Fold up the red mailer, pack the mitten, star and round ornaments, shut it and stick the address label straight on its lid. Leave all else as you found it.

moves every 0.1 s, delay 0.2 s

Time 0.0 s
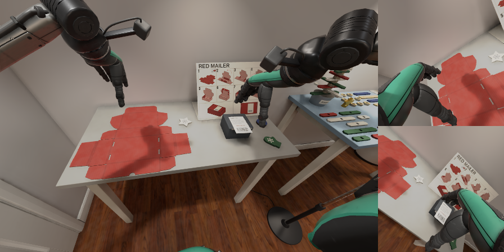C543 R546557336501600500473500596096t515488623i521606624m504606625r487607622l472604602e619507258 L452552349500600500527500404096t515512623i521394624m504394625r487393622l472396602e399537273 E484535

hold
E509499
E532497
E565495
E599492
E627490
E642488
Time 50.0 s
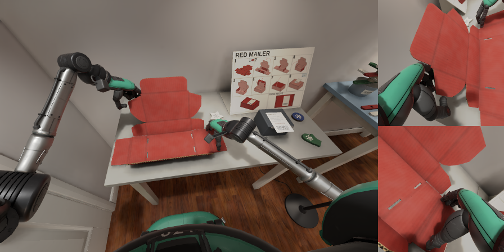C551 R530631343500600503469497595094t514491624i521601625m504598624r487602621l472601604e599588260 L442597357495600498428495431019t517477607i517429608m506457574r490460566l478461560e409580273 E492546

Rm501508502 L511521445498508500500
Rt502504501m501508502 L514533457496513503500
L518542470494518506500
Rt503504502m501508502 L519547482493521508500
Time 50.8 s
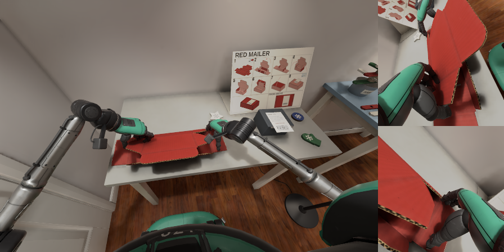C551 R530631343500600504469496595093t515492624i521601625m504599626r487602621l472601604e599588260 L452618326487599495409486462019t518478607i517431605m506457574r490460566l478461560e401590249 E492546

Rm501510500 L486466514502482494500t498498498i499496504
L481456523504477492500i499497503
Rm500511499 L481455532505477493500
L484462545503480497500i500501500
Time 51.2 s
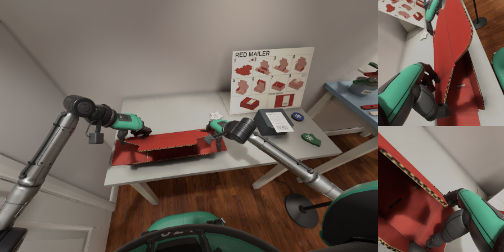C551 R530630342500600504469496595093t515493624i521601625m504600626r487602621l472601604e599587259 L449610328492600495414491450019t516477606i516427609m506457574r490460566l478461560e402590250 E492546

L488472556499483501500t500500501i500502499
L491486562495483505500t501501501
Rm500510500 L490497561492480507500i501501499
L471510543491472507500i500501499
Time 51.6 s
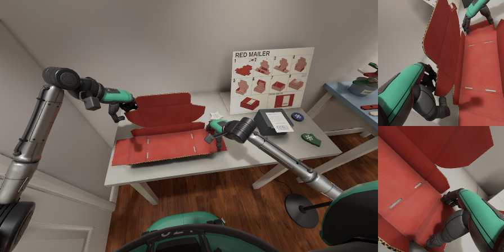C551 R530630342500600503469497595093t514493624i521601625m504601625r487602621l472601604e599587260 L444596346497600496431495428019t516476606i516428609m506457574r490460566l478461560e403586260 E492546

L450519520492464506500
Rt503503501m500511500 L456517505495472504500
L479508502
Rt504503501
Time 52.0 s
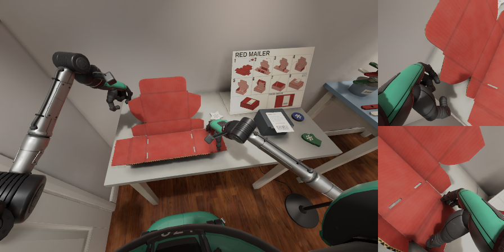C551 R530630342500600503469497595093t515493624i521601625m504601625r487602621l472601604e599587259 L430600359494598481466480408019t517477606i517429608m506457574r490460566l478461560e407579273 E492546

hold
hold
hold
L500503502
